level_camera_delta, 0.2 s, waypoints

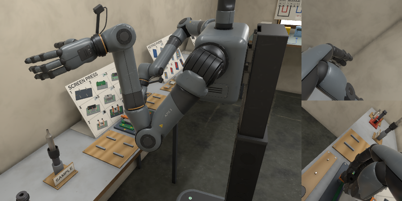R -71 653 1071, -1 100 0, -44 0 -90, 17, tips 16 32 123, 25 66 125, 6 64 124, -13 42 57. L -301 198 644, -94 17 31, 28 -16 95, 96, tips 17 13 122, 29 -106 123, 6 -107 125, -18 -107 121. Base. Camera 1545, -1 48 88, 100 3 0

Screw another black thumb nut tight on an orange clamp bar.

R481500506500473499486t504527490i499485496m500489495r500500500 L500500500500500500500 B500500500
